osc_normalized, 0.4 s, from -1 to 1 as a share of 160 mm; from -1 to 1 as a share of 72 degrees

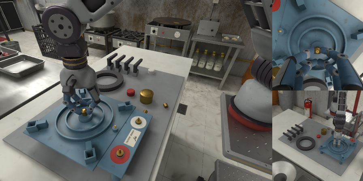R 831 309 92, 0 1 -100, 88 47 0, 11, tips 18 -14 146, 18 13 146, -18 5 144, -18 -6 145. Base. Camera 553 557 417, 31 -74 -59, -91 -41 4

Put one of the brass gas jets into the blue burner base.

[-0.090, 0.000, -0.002, 0.002, 0.004, -0.677, 1.00, 0.000, 0.000, 0.000, 0.000, 0.000, 0.000, 0.000, 0.000, 0.000, 0.000, 0.000, 0.000, 0.000, 0.000, 0.000]
